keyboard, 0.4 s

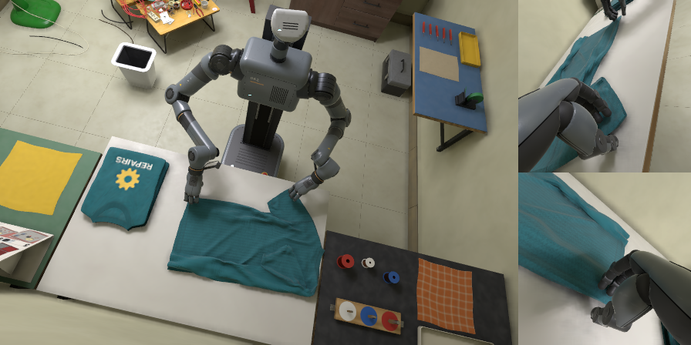R -120 1292 404, -1 100 -8, -21 -8 -97, 30, tips 17 24 123, 26 70 124, 6 70 125, -15 71 121. L 350 1298 447, -6 100 -5, 84 7 54, 30, tips 17 -23 123, 26 -70 125, 6 -70 124, -15 -70 121. Base. Camera 1324, 12 92 38, 99 -13 0

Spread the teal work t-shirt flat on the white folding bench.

R> a1 f2 s2 x1 L> f2 x1
